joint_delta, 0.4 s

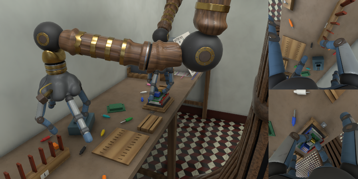R joints 40 65 -141 106 44 -54 -87, 417 -137 75, 0 3 -100, -100 0 0, 22, tips 0 -21 178, 121 0 175, 0 20 177, -120 0 175. L joints 12 3 11 101 0 -103 -134, 523 420 158, 1 0 -100, 36 93 0, 71, tips 0 45 179, 146 0 158, 0 -45 179, -144 0 160. Torso joints 634. Base. Camera 35 820 513, 46 -80 -39, -88 -47 -5

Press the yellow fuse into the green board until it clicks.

R500500500500500500500505t500498501i524500483m500502501r476500484 L500500500500500500500501t500500500i500500500m500499500r497500497 B500500500
